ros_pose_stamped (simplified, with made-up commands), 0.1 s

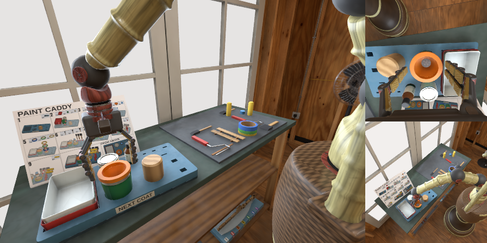R 304 618 971, 0 0 -100, -27 96 0, 108. Base. Camera -153 516 1278, 89 -24 -38, -27 -96 -4
pose: {position: {x: 0.3043, y: 0.6184, z: 0.9706}, orientation: {x: -0.136, y: 0.991, z: 0.002, w: 0.001}}
gripper: {position: 0.1076}
base: {forward: 0.0000, left: 0.0000, turn_left: 0.000}

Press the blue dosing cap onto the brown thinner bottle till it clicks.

pose: {position: {x: 0.3138, y: 0.6037, z: 0.9926}, orientation: {x: -0.136, y: 0.991, z: 0.003, w: 0.002}}
gripper: {position: 0.0676}
